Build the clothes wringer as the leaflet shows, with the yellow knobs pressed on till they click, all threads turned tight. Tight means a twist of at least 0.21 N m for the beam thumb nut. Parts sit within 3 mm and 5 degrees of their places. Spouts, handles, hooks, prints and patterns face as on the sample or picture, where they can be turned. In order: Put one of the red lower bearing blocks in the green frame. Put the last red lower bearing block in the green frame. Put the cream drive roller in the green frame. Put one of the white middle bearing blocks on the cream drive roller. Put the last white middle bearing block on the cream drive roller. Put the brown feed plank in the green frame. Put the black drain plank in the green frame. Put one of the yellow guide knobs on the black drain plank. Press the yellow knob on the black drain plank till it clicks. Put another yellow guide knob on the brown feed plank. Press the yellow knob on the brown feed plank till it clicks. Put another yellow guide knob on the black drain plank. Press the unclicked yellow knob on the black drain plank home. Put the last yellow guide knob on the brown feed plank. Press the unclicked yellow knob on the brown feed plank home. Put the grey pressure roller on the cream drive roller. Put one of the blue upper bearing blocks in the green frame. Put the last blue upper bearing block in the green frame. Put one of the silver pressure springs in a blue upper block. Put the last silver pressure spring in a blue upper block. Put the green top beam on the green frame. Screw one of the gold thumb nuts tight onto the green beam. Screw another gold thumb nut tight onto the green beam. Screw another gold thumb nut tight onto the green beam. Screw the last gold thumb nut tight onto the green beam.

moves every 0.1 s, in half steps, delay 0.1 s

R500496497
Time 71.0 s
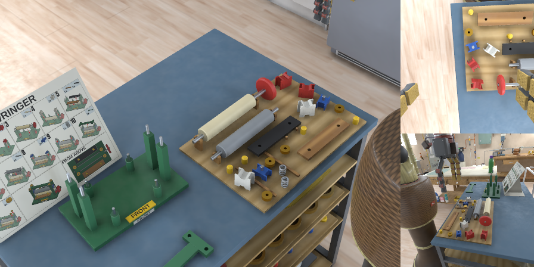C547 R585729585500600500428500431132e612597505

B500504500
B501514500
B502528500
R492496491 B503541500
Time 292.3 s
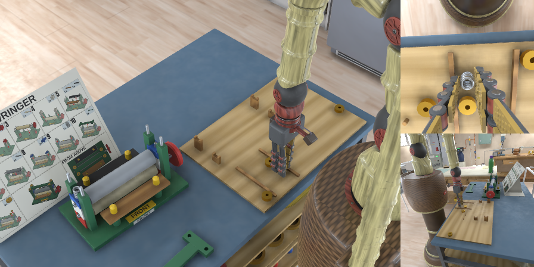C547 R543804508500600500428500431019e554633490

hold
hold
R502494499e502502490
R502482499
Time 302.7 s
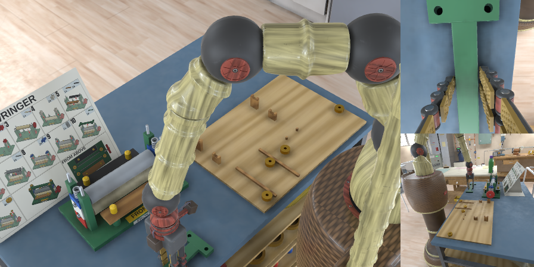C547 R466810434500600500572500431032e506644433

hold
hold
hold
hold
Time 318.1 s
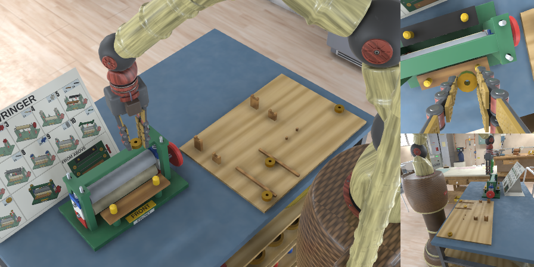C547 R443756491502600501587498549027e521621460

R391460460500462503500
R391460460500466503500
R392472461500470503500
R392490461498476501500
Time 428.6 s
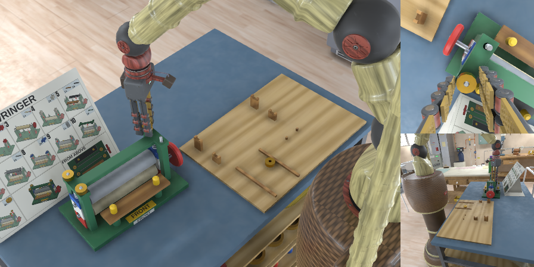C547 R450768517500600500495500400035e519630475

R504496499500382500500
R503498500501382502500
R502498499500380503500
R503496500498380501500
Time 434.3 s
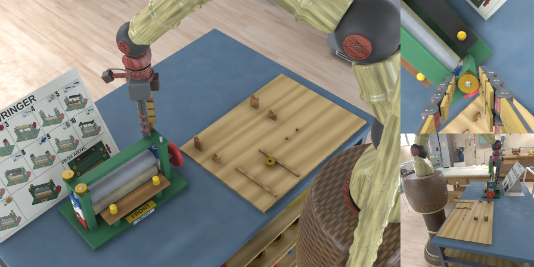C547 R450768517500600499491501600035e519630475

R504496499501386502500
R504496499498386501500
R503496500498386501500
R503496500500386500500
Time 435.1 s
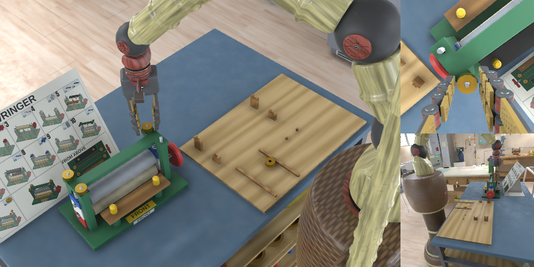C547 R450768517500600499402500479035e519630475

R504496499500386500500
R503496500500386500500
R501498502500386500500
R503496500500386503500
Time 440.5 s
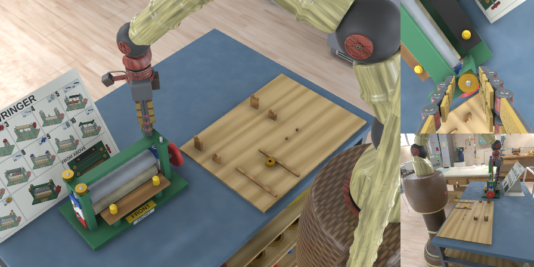C547 R450767517500600500486500599035e519630475

R513452500498498501500
R533436499498496501500
R560454498500484500500
R587496499500464500500
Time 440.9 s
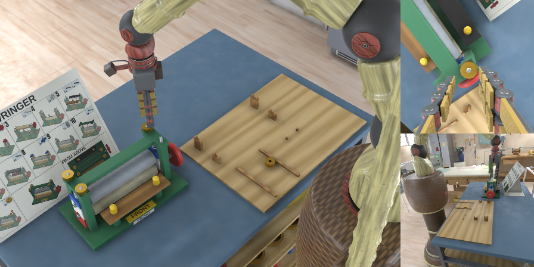C547 R454758517499600500483500599035e524625473

R602534500499446498500
R601546501499436498500
R594544502500432500500
R590540500500432500500
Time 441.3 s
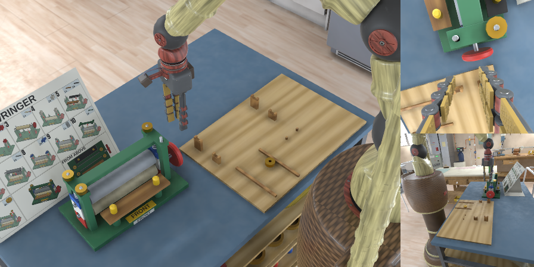C547 R475765517500600499446501584035e532620473

R587538497500432500500
R586536498502430499500
R582536500502430499500
R580536500500430500500
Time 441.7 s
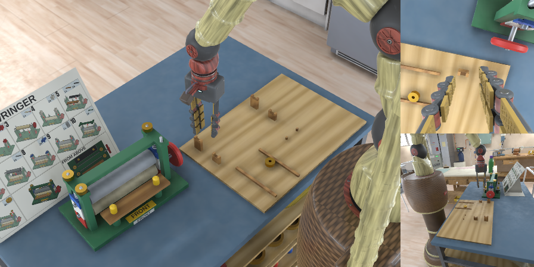C547 R492774517500600500412500547035e538620476

R581538499500430500500
R584536499500430500500
R587538499500430500500
R591542498502432499500
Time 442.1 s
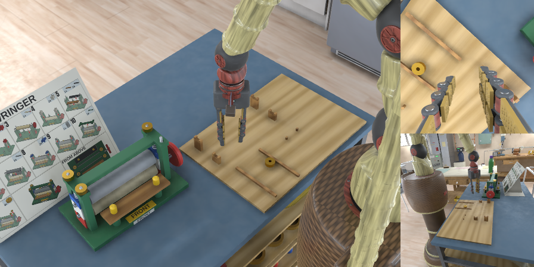C547 R512783517499600499400499491035e545622481

R596544497502436499500
R594542499500442500500
R582536500500454500500
R563528498502468499500
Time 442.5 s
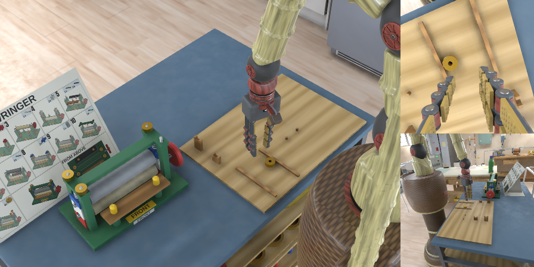C547 R531793517499600499413499451035e552626487

R536514500502482499500
R514504499
hold
hold
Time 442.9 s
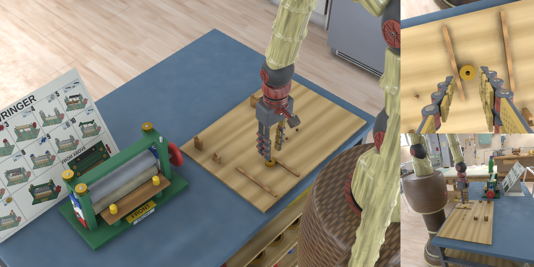C547 R536795517500600500417500444035e553627489

R500496497
hold
hold
R499498498
hold
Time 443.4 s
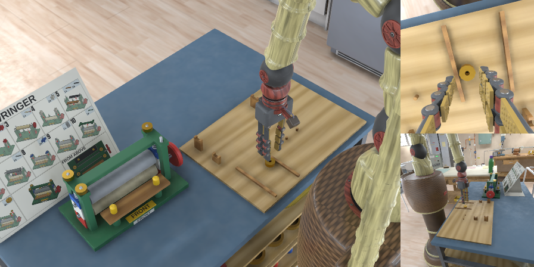C547 R535795517500600500417500444035e553627489

hold
hold
R503512497
R504528499
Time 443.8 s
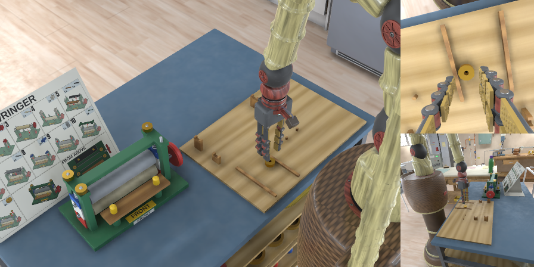C547 R535795517500600500417500445035e553628489

R504538499
R501536502
R502530499
R503518497
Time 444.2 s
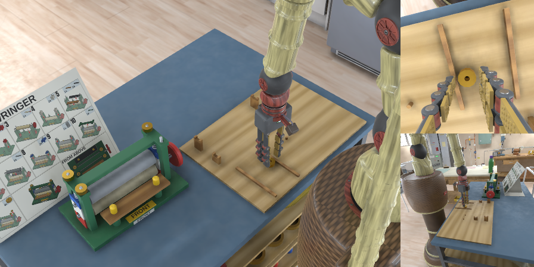C547 R535804517500600500417500445035e550635493

R503506497
hold
hold
R502498499500500500484
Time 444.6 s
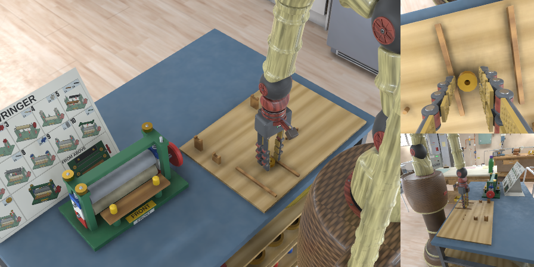C547 R535806517500600500417500445035e550636494

hold
hold
hold
hold
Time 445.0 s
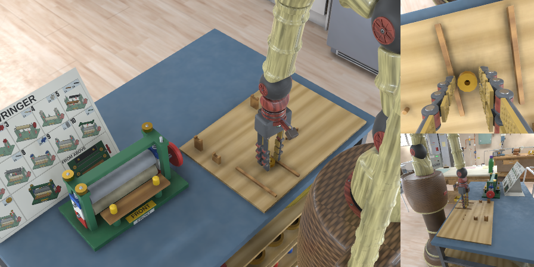C547 R535806517500600500417500445035e550636494

hold
hold
hold
hold
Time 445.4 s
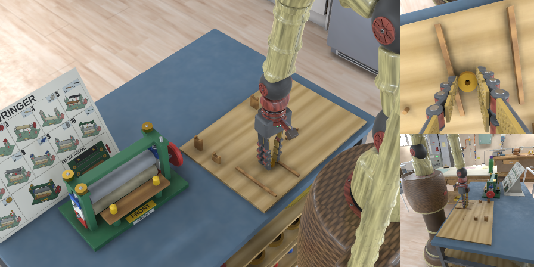C547 R535806517500600500417500445028e550636494

hold
R500494500
R500482500
R500466500
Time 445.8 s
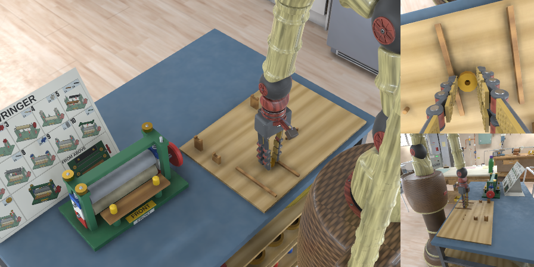C547 R535805517500600500417500445027e550636494

R496442498
R488422494500496500500
R465418492500474500500
R447426491500448500500
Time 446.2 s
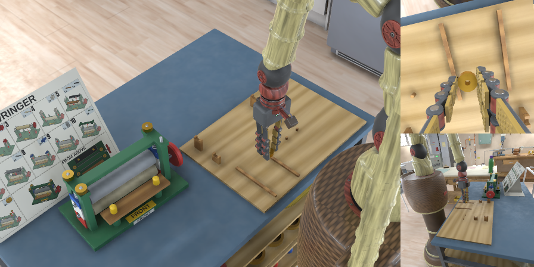C547 R533792517500600500419500442027e552627488

R436444490500434500500
R437458492498430501500
R442468492497430500500
R447472491498430501500
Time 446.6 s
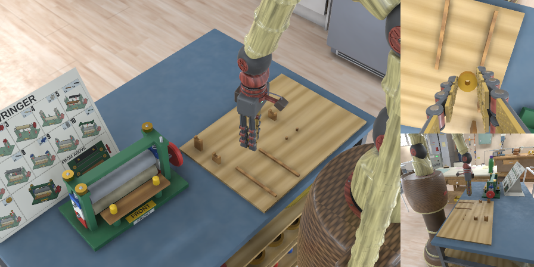C547 R520782515500600500455500411027e550619479

R450476492500430503500
R452476492500430503500
R455476492500430500500
R455476492500430500500
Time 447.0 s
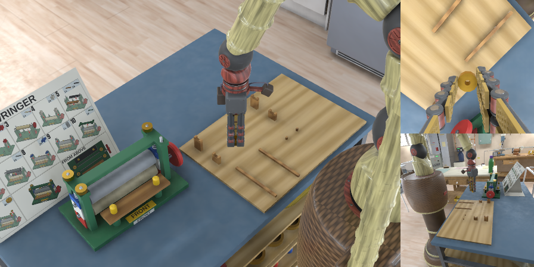C547 R509777513500600500505500400027e546618476

R454478494498432501500
R457478494498432501500
R458478493500430500500
R457478494501430502500
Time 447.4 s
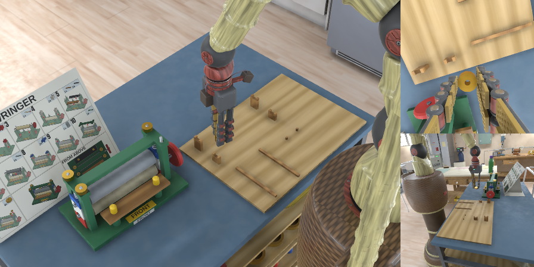C547 R498773511501600500553500415027e542617473

R458478493498430501500
R457478494498430501500
R454476494500430503500
R452476492500432503500
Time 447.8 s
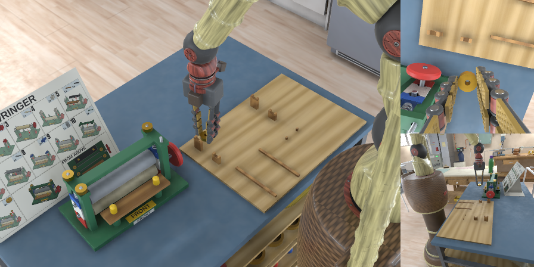C547 R488769510500600500588500453027e539616471

R452474492500432500500
R450474492500430500500
R445474493498430501500
R441472491498432501500
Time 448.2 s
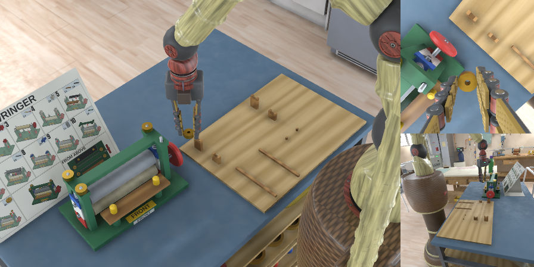C547 R477764508500600500600500503027e535616469

R437470492500434503500
R436474490501440502500
R448486490500460500500
R467498494498482501500
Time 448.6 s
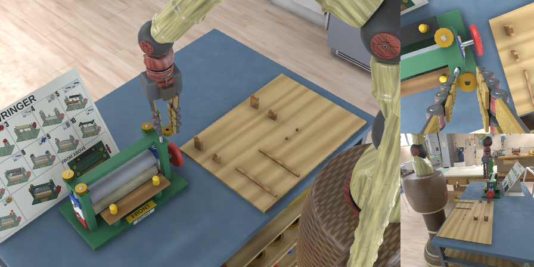C547 R463759506500600501588500547027e530618467

R487502497498494501500
hold
R503494500501500502500
hold
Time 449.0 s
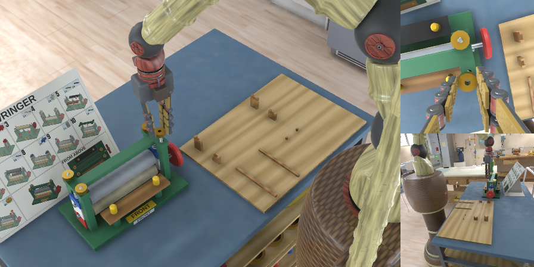C547 R460760506500600500586500551027e527619467

R502498499
R503502500
R504506502
R504508502
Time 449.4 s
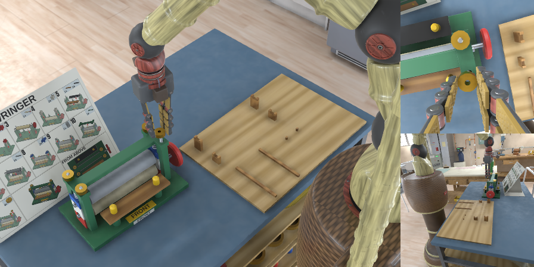C547 R460760506500600500586500551027e527620467

R504506502
R504504499
R504504499
hold
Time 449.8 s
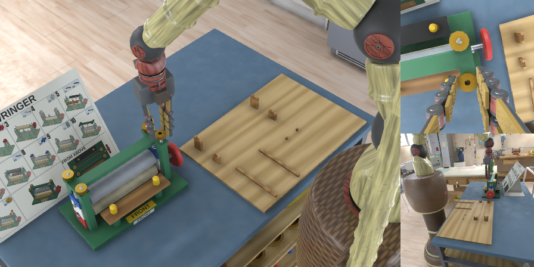C547 R460763506500600500586500551027e526621468

hold
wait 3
R504496502
hold
hold
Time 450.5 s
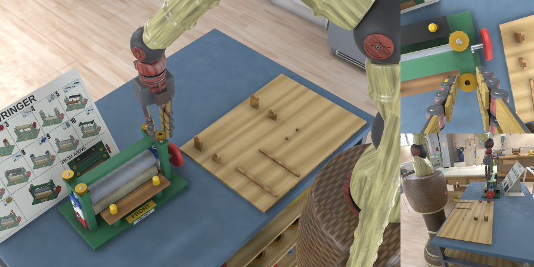C547 R460763506500600500586500551027e526621468

hold
R504500499
R503506497
R503508497
R504506499500508500500
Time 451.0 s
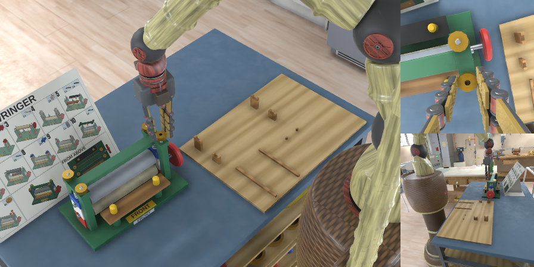C547 R460764506500600500586500551027e526622468

R504502499500546500500
R504500499500590500500
R504498499500612500500
R504498499500616500500
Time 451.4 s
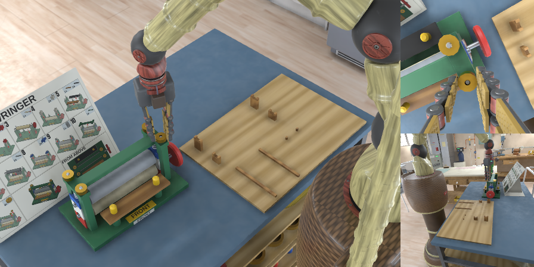C547 R460765506500600500600500510027e525622468

R503498497500616500500
R503498497500616500500
R503498497500616500500
R502498499500616500500
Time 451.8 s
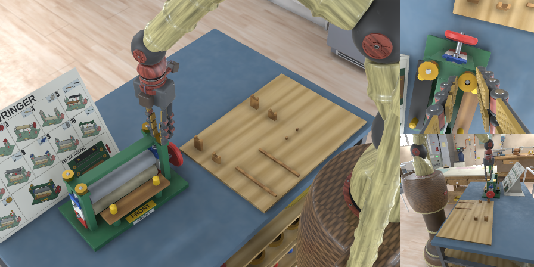C547 R460765506500600500573500431027e525622468

R502498499500616500500
R502498499501616502500
R502498499501616502500
R502498499501616502500
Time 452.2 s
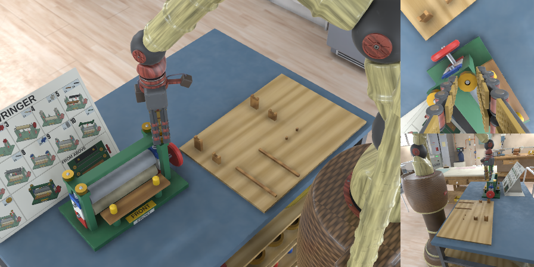C547 R460765506500600500507500400027e525622468

R502498499501616502500
R502498499501616502500
R502498499501616502500
R500498500501616502500
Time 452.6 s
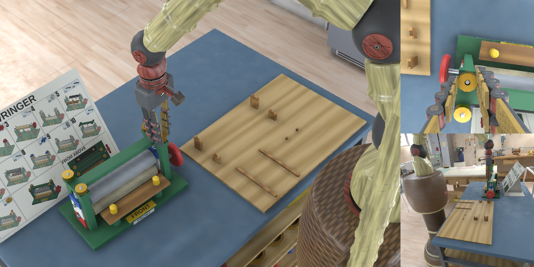C547 R460765506500600500422501437027e525622468

R501498502500616500500
R501498502500616500500
R503498500501616502500
R503498500501616502500
